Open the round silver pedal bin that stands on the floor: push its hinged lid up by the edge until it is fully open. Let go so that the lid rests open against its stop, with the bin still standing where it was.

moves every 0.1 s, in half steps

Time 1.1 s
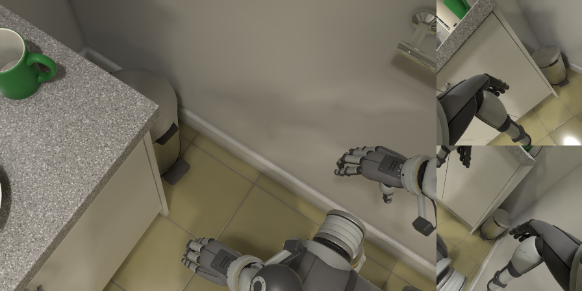C570 R573716309500600500417500555080t513490603i518589604m503590605r489590602l476588586e661643273 L508726276500600500583500445081t513510603i518411604m503411605r489410602l476412586e532660186

hold
R500494500 L500494500e522500501
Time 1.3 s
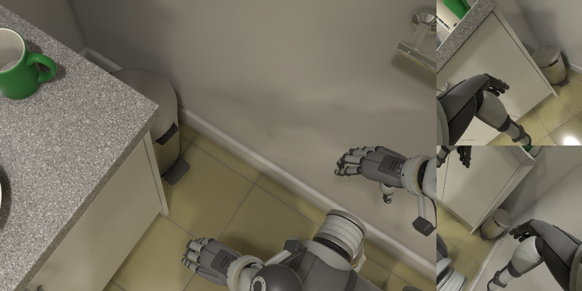C570 R573716309500600500417500555080t513490603i518589604m503590605r489590602l476588586e661643273 L508726276500600500583500445081t513510603i518411604m503411605r489410602l476412586e532660186

R500480500e496484489 L498478501e555492503
R500464500e493468481 L501464502e576480507
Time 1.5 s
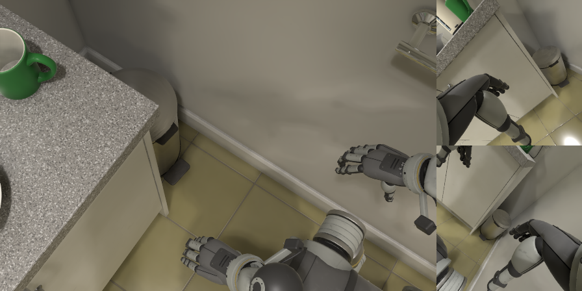C570 R573713309500600500417500555080t513490603i518589604m503590605r489590602l476588586e661642272 L508722276500600500583500445081t513510603i518411604m503411605r489410602l476412586e537660186

R500456500e494460482 L502456499e578470510
R500456500e495458487 L502458499e574466515
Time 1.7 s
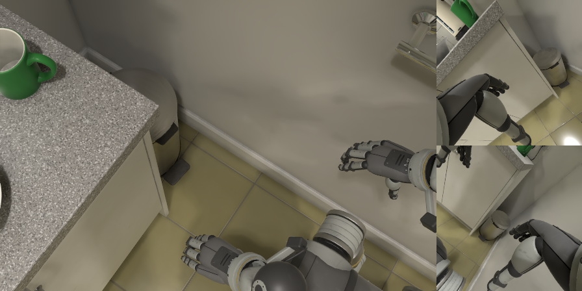C570 R573708309500600500416500555080t513490603i518589604m503590605r489590602l476588586e661637270 L508717276500600500583500445081t513510603i518411604m503411605r489410602l476412586e545657187

R500462500e493458488 L502464499e567466519
R500476500e494472490 L502478499e561474522
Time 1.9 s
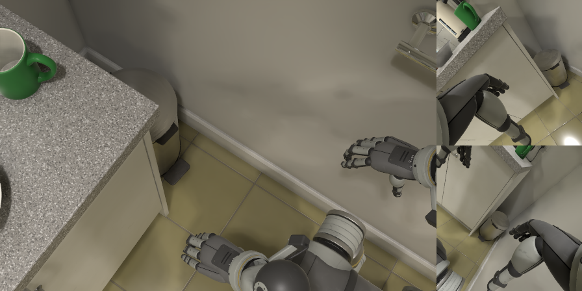C570 R573704309500600500417500555080t513490603i518589604m503590605r489590602l476588586e660633268 L508713276500600500583500445081t513510603i518411604m503411605r489410602l476412586e553653190

Re496490493 L499492498e546490519
hold
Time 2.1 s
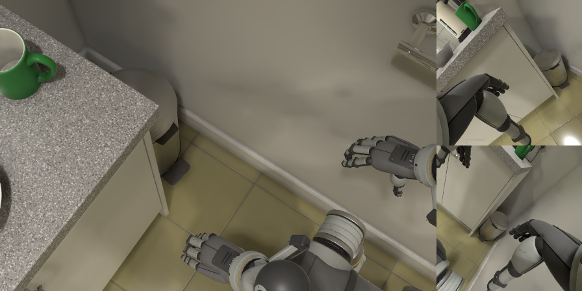C570 R573704309500600500417500555080t513490603i518589604m503590605r489590602l476588586e659631268 L508713276500600500583500445081t513510603i518411604m503411605r489410602l476412586e558651192

hold
hold
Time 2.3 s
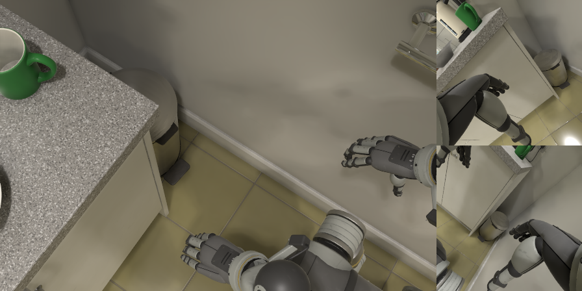C570 R573704309500600500417500555080t513490603i518589604m503590605r489590602l476588586e659631268 L508713276500600500583500445081t513510603i518411604m503411605r489410602l476412586e559652192

R475514501500502500500e482518513
R449530504500504500500e463536528 L501498502e487500494
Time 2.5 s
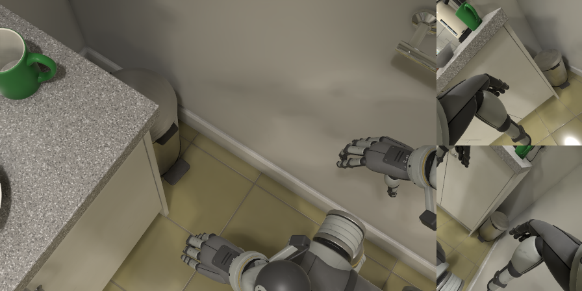C570 R569706309500600500417500556080t513490603i518589604m503590605r489590602l476588586e658633269 L508713276500600500583500445081t513510603i518411604m503411605r489410602l476412586e559652192

R426542508500508500500e445548541 L499496503e481500491
R415546510500510500500e430552548 L498496501e482500492
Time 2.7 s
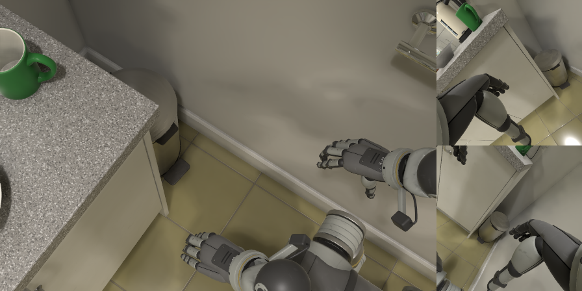C570 R561711310500600500419500559080t513490603i518589604m503590605r489590602l476588586e652638273 L508713276500600500583500445081t513510603i518411604m503411605r489410602l476412586e556652191

R410548513500508500500e424550552 L500496500e483498491
R407546515500508500500e418544557 L502494499e483498491
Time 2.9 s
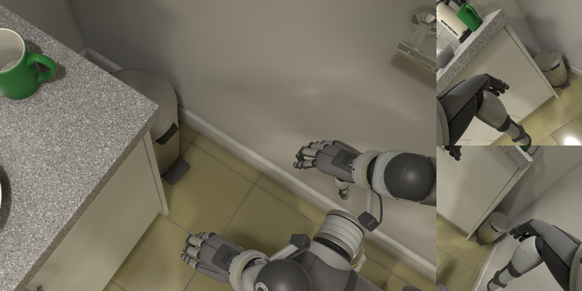C570 R551716311500600500421500561080t513490603i518589604m503590605r489590602l476588586e644644278 L508712276500600500583500445081t513510603i518411604m503411605r489410602l476412586e555652190

R407544519501510502500e414538562 L500492500e483498491
R406544522501510502500e409530562 L500494500e484498493
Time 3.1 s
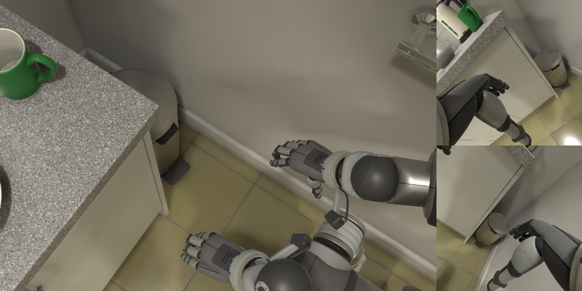C570 R540721314499600501423499564080t513490603i518589604m503590605r489590602l476588586e634648285 L508711276500600500583500445081t513510603i518411604m503411605r489410602l476412586e553651189

R408540526500510500500e403524552 L500492500
R408536528500510500500e399516550 L500492500
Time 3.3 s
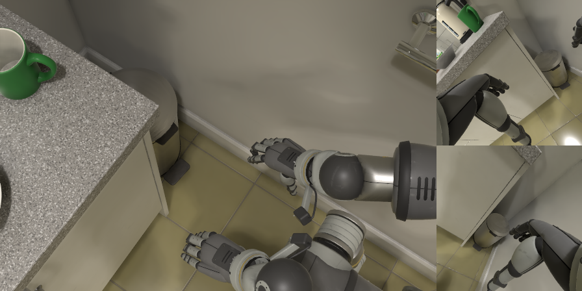C570 R530725316500600501426499567080t513490603i518589604m503590605r489590602l476588586e623651290 L508710276500600500584500445081t513510603i518411604m503411605r489410602l476412586e552651189

R407534531500510500500e394508553 L499492498
R407532538500512500500e389502537 L499494498
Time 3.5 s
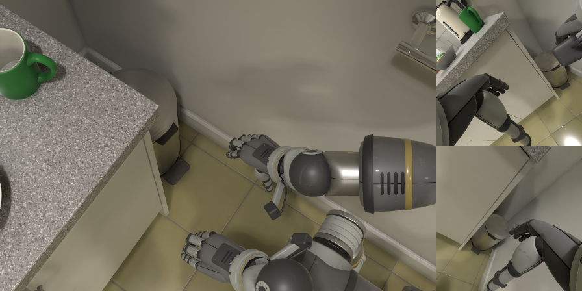C570 R520729320500600501428499570080t513490603i518589604m503590605r489590602l476588586e612652296 L508710276500600500583500445081t513510603i518411604m503411605r489410602l476412586e552651188

R407528543501512502500e383496517 L500494500
R410524544501512502500 L500494500
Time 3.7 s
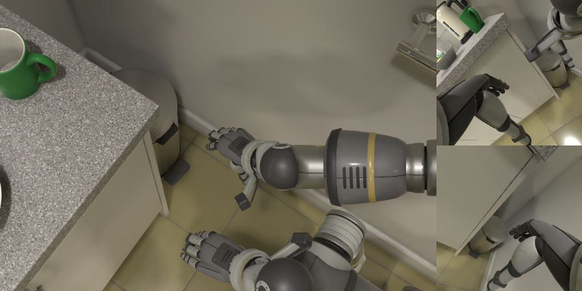C570 R510732325499600501432498573080t513490603i518589604m503590605r489590602l476588586e599651298 L508709276500600500583500445081t513510603i518411604m503411605r489410602l476412586e552651188

R415518545500510500500 L500494500
R422516545500510500500
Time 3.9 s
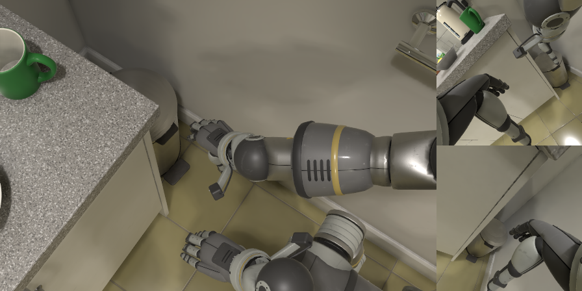C570 R500734330499600501435498576080t513490603i518589604m503590605r489590602l476588586e585649299 L508708276500600500583500445081t513510603i518411604m503411605r489410602l476412586e552651188

R441512537500508500500 L500498500
R461506525500506500500 L500498500
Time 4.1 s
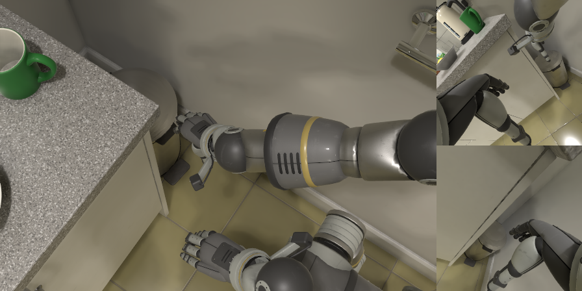C570 R494735333499600501437498578080t513490603i518589604m503590605r489590602l476588586e573644300 L508708276500600500583500445081t513510603i518411604m503411605r489410602l476412586e552651188

R485502514
hold
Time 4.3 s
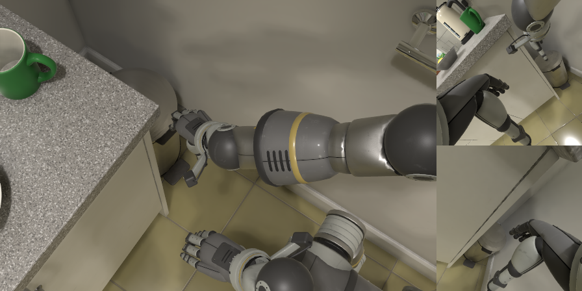C570 R493735334499600501438498578080t513490603i518589604m503590605r489590602l476588586e568641301 L508708276500600500583500445081t513510603i518411604m503411605r489410602l476412586e552651188

R503502501
hold
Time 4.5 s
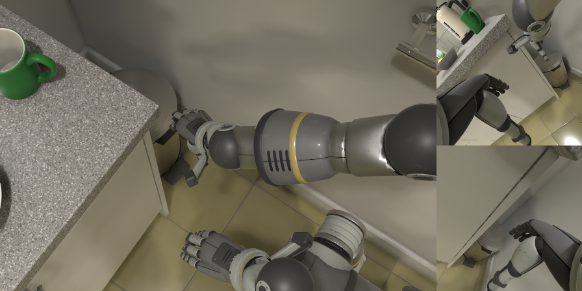C570 R493735334499600501438498578080t513490603i518589604m503590605r489590602l476588586e567641301 L508708276500600500583500445081t513510603i518411604m503411605r489410602l476412586e552651188

hold
hold
R500504500e500502504 L500504500
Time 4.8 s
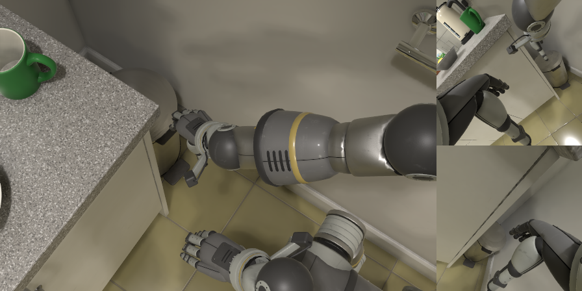C570 R493735334499600501438498578080t513490603i518589604m503590605r489590602l476588586e567641301 L508708276500600500583500445081t513510603i518411604m503411605r489410602l476412586e552651188

R500510500e498508504 L500510500e509510504
R501518502e497516499 L500518500e517520506
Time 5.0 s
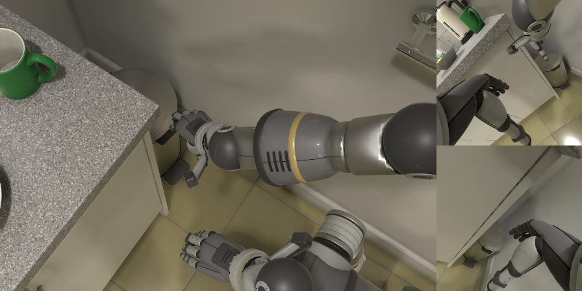C570 R493736334499600502438498578080t513490603i518589604m503590605r489590602l476588586e567642302 L508709276500600500584500445081t513510603i518411604m503411605r489410602l476412586e552652188

R500526500e496524498 L501526502e517528506
R500534500e496532498 L500534500e515534505
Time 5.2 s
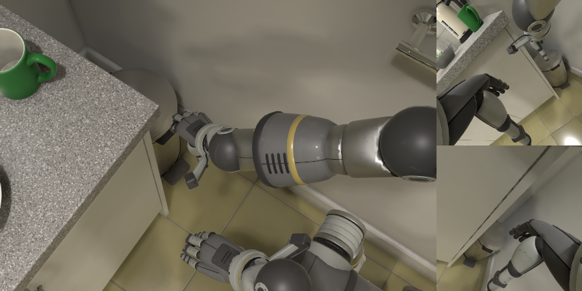C570 R493739334499600502438498578080t513490603i518589604m503590605r489590602l476588586e567644301 L508712276500600500583500445081t513510603i518411604m503411605r489410602l476412586e554655189

R500542500e494536497 L502540499e515540505
R500550500e486536499 L502548499e515542505
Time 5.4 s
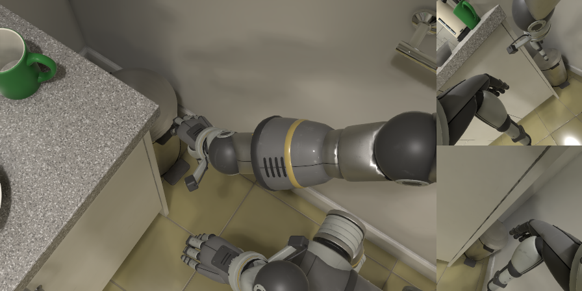C570 R493743334499600502438498578080t513490603i518589604m503590605r489590602l476588586e566648301 L508717276500600500583500445081t513510603i518411604m503411605r489410602l476412586e556659190

R501556497e475532501 L500554500e514542508
R501552497e493542500 L500550500e510542506
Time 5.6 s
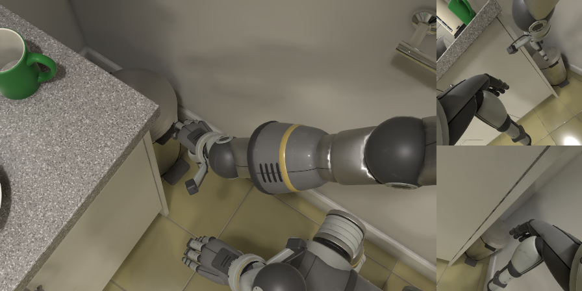C570 R493749334499600502437498578080t513490603i518589604m503590605r489590602l476588586e564651301 L508722276500600500583500445081t513510603i518411604m503411605r489410602l476412586e557664191

R502546499499500498500e506552499 L502546499499500498500e507542505
R503544501e513558499 L502542499e506540503
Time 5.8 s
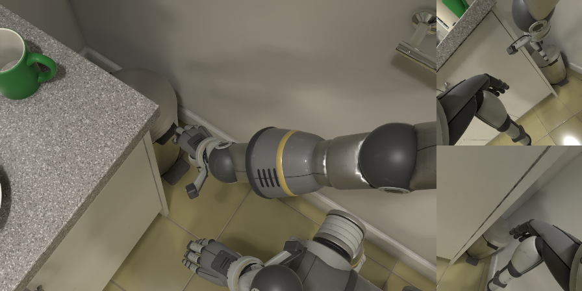C570 R493754334499600501437499578080t513490603i518589604m503590605r489590602l476588586e564657301 L508728276501600500583499445081t513510603i518411604m503411605r489410602l476412586e558669191

R502544499e515560498 L502542499e508540502
R502542499e521562497 L502540499e508540502
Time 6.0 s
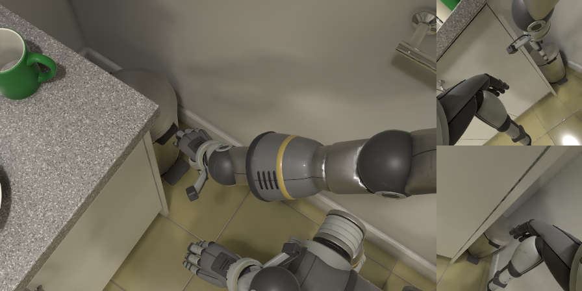C570 R494759334500600501437499578080t513490603i518589604m503590605r489590602l476588586e566663301 L508732276501600500583499445081t513510603i518411604m503411605r489410602l476412586e559673191

R502542499e518560499 L502540499e506538503
R503542498e515558498 L502540499e506538503
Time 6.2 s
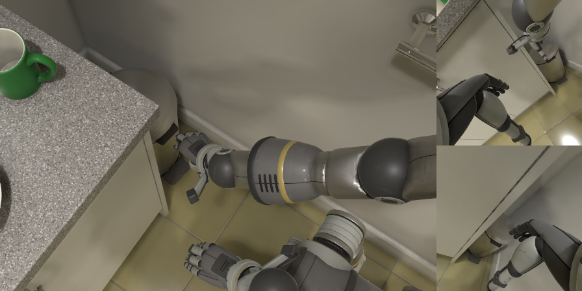C570 R494764334500600501438499578080t513490603i518589604m503590605r489590602l476588586e568670301 L509737276501600500583499445081t513510603i518411604m503411605r489410602l476412586e560677192

R501542497499500498500e515556498 L502540499499500498500e505536504
R502544499e511556498 L502542499e505536504
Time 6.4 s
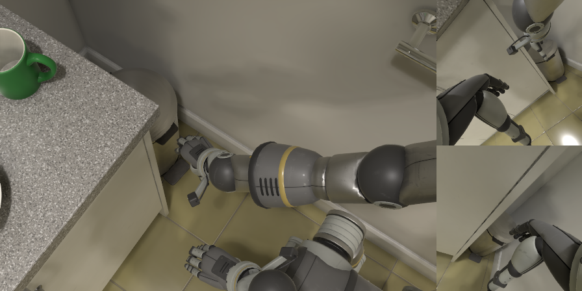C570 R494769333500600501438500578080t513490603i518589604m503590605r489590602l476588586e569676300 L509741275501600499583498445081t513510603i518411604m503411605r489410602l476412586e560681192

R502544499e512558497 L500542500e505536504
R502546499e512558497 L502544499e506536506
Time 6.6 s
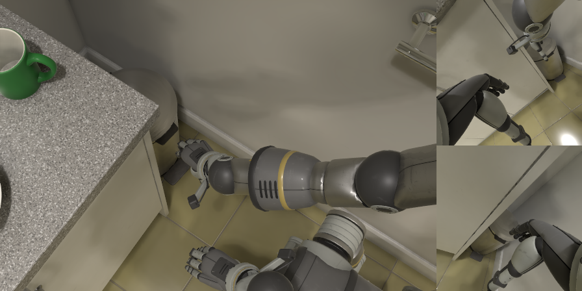C570 R494774333501600500438500578080t513490603i518589604m503590605r489590602l476588586e571682300 L509746275502600499583498445081t513510603i518411604m503411605r489410602l476412586e561685192

R502544499e512558497 L502542499e507534505
R502544499e511556498 L502544499e506534506
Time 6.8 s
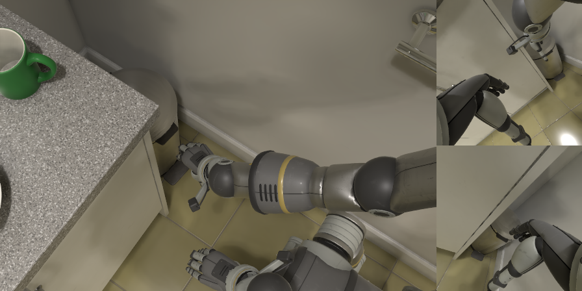C570 R495779333501600500438500578080t513490603i518589604m503590605r489590602l476588586e572689300 L509751275502600499583498445081t513510603i518411604m503411605r489410602l476412586e562689193

R502542499e510554497 L500542500499500498500e503532505
R502540499499500498500e510552497 L500538500e504530507
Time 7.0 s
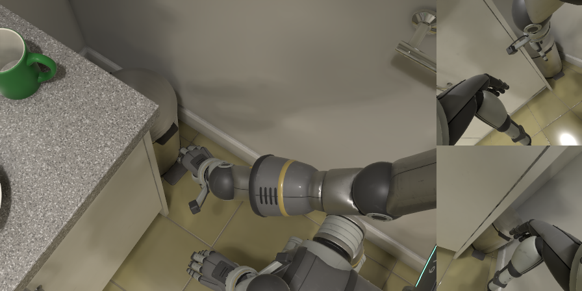C570 R495783333501600500438500578080t513490603i518589604m503590605r489590602l476588586e573695300 L509756275502600499583497445081t513510603i518411604m503411605r489410602l476412586e562692194

R502542499e507552496 L500540500e506528506
R500542500e507552496 L502542499e506528506
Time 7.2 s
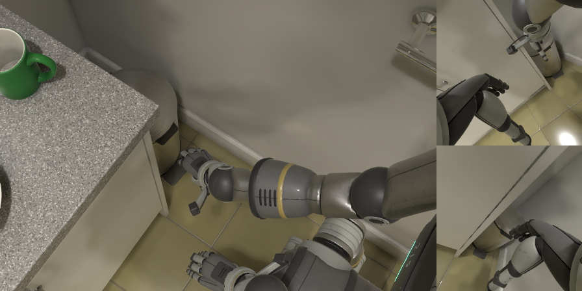C570 R495788333501600500438501578080t513490603i518589604m503590605r489590602l476588586e574700299 L509760275503600499583497445081t513510603i518411604m503411605r489410602l476412586e563696194

R501542497e507552496 L502540499e506528506
R500540500e506550494 L500540500e507526508
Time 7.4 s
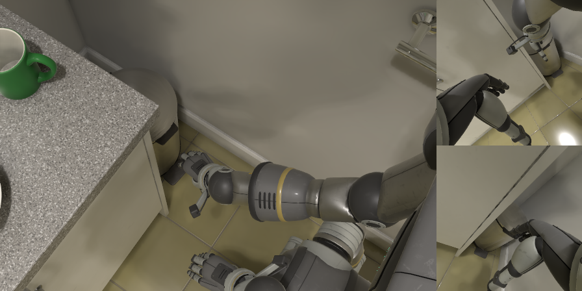C570 R495792332501600500438501578080t513490603i518589604m503590605r489590602l476588586e574706299 L510764275503600499583497445081t513510603i518411604m503411605r489410602l476412586e563699195

R501540502e504548495 L500542500e505526509
R498540501e504546495 L500540500e505524509
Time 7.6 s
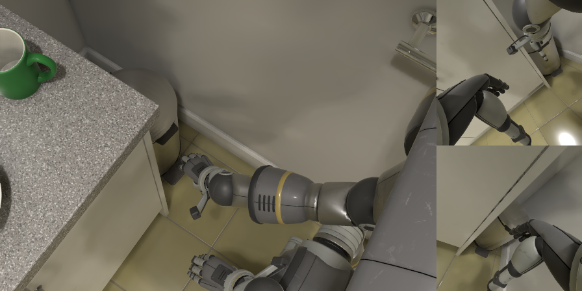C570 R495797333502600500438501578080t513490603i518589604m503590605r489590602l476588586e575711298 L510769275503600499583497445081t513510603i518411604m503411605r489410602l476412586e564701196

R498538501e503546494 L500538500e505522509
R500538500e503546494 L500538500e506522510
